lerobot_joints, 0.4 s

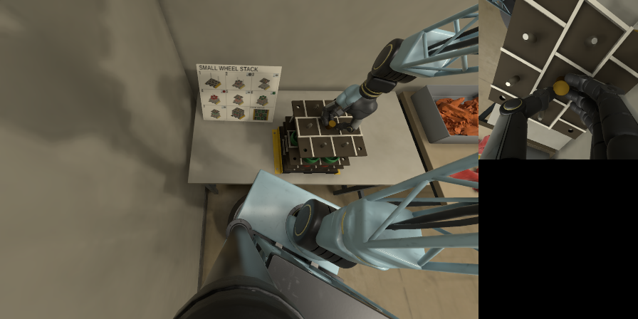R joints -1 4 5 133 0 42 -51, 482 42 294, 1 0 -100, 54 84 1, 14, tips 0 -15 173, 30 20 174, 0 22 175, -30 36 178. Torso joints 565. Base. Camera -12 228 868, 29 15 -94, 45 -89 0
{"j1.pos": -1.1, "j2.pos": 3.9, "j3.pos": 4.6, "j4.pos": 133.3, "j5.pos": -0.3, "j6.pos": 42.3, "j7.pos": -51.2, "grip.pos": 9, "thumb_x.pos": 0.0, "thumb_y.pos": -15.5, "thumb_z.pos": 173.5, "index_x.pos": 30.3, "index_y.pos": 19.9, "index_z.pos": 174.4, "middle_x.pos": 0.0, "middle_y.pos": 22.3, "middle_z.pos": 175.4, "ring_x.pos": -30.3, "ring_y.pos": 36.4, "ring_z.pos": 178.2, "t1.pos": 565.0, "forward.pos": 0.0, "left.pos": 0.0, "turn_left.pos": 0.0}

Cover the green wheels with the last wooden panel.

{"j1.pos": -2.7, "j2.pos": 6.3, "j3.pos": 4.9, "j4.pos": 133.2, "j5.pos": -4.5, "j6.pos": 42.3, "j7.pos": -43.1, "grip.pos": 0, "thumb_x.pos": 0.0, "thumb_y.pos": -1.8, "thumb_z.pos": 167.4, "index_x.pos": 30.3, "index_y.pos": 8.5, "index_z.pos": 169.8, "middle_x.pos": 0.0, "middle_y.pos": 10.8, "middle_z.pos": 171.3, "ring_x.pos": -30.3, "ring_y.pos": 37.2, "ring_z.pos": 177.8, "t1.pos": 565.3, "forward.pos": -0.1, "left.pos": 0.0, "turn_left.pos": 0.0}
